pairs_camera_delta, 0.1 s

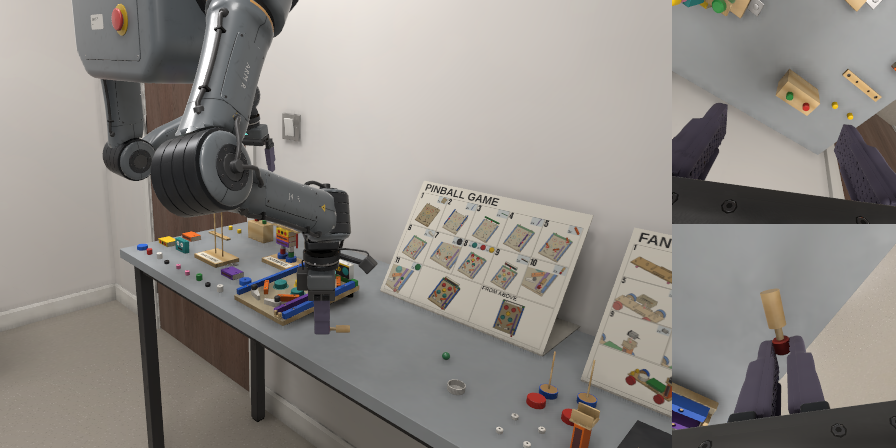R -26 194 1022, 0 95 30, 1 30 -95, 13. L -234 -165 1543, 7 88 47, -94 -9 32, 94. Base. Camera 536, 3 -96 -28

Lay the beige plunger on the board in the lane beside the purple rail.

R: position x=-46 y=-13 z=+40 rotation rx=+1.1 ry=-17.0 rz=-5.9 grip=-13 | L: position x=+0 y=+0 z=+0 | base forward=+0 left=+0 turn_left=+0.0
